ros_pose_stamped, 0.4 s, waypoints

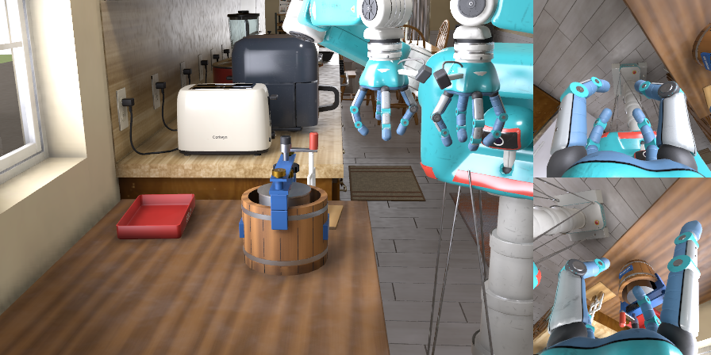R 422 -96 296, 0 0 -100, 62 -78 0, 50, tips 0 -31 123, 90 0 114, 0 31 123, -90 0 114. L 431 75 301, 1 0 -100, 67 -74 1, 49, tips 0 31 123, 31 0 123, 0 -31 123, -31 0 123. Base. Camera 1376 548 534, -68 -68 -28, -70 72 -3
right_pose: {position: {x: 0.4224, y: -0.0957, z: 0.2958}, orientation: {x: 0.944, y: 0.329, z: -0.003, w: 0.001}}
right_gripper: {position: 0.0496}
right_thumb: {thumb_x: 0.0000, thumb_y: -0.0315, thumb_z: 0.1232}
right_index: {index_x: 0.0900, index_y: 0.0000, index_z: 0.1138}
right_middle: {middle_x: 0.0000, middle_y: 0.0315, middle_z: 0.1232}
right_ring: {ring_x: -0.0900, ring_y: 0.0000, ring_z: 0.1138}
left_pose: {position: {x: 0.4312, y: 0.0753, z: 0.3011}, orientation: {x: 0.933, y: 0.360, z: 0.005, w: 0.001}}
left_gripper: {position: 0.0493}
left_thumb: {thumb_x: 0.0000, thumb_y: 0.0315, thumb_z: 0.1229}
left_index: {index_x: 0.0312, index_y: 0.0000, index_z: 0.1228}
left_middle: {middle_x: 0.0000, middle_y: -0.0312, middle_z: 0.1228}
left_ring: {ring_x: -0.0312, ring_y: 0.0000, ring_z: 0.1228}
base: {forward: 0.0000, left: 0.0000, turn_left: 0.000}

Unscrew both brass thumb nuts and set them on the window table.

right_pose: {position: {x: 0.4244, y: -0.0957, z: 0.2949}, orientation: {x: 0.944, y: 0.329, z: -0.004, w: 0.001}}
right_gripper: {position: 0.0501}
right_thumb: {thumb_x: 0.0000, thumb_y: -0.0321, thumb_z: 0.1233}
right_index: {index_x: 0.0942, index_y: 0.0000, index_z: 0.1101}
right_middle: {middle_x: 0.0000, middle_y: 0.0317, middle_z: 0.1235}
right_ring: {ring_x: -0.0942, ring_y: 0.0000, ring_z: 0.1101}
left_pose: {position: {x: 0.4332, y: 0.0753, z: 0.3001}, orientation: {x: 0.933, y: 0.360, z: 0.004, w: 0.001}}
left_gripper: {position: 0.0496}
left_thumb: {thumb_x: 0.0000, thumb_y: 0.0316, thumb_z: 0.1229}
left_index: {index_x: 0.0316, index_y: 0.0000, index_z: 0.1229}
left_middle: {middle_x: 0.0000, middle_y: -0.0315, middle_z: 0.1229}
left_ring: {ring_x: -0.0316, ring_y: 0.0000, ring_z: 0.1229}
base: {forward: 0.1096, left: 0.0000, turn_left: 0.003}
